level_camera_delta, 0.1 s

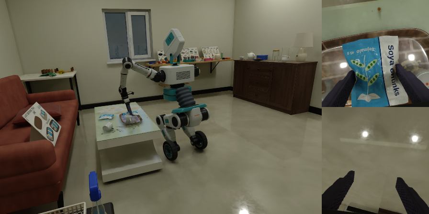R 281 548 2534, 60 80 -5, -15 17 97, 90. L -341 616 1911, 19 98 7, 35 0 -94, 87. Base. Camera 685, -1 28 96, 100 5 0

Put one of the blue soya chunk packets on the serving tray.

L501515499500500500499 B500500500
